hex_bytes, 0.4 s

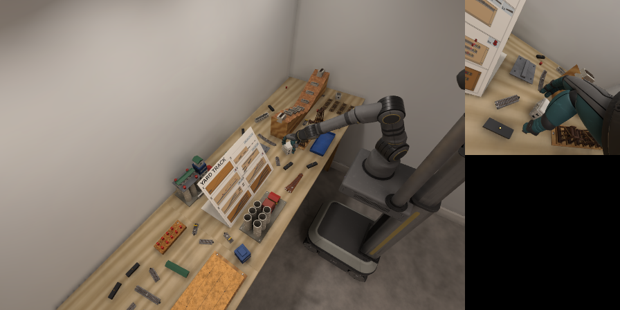R 233 977 871, -8 100 -6, -51 1 86, 67, tips 13 0 104, 17 79 105, 4 79 106. Base. Camera 1091, -6 76 65, 100 8 0

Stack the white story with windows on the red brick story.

6449E58FB7F97358CF2B8800800800800800800800800800800800800
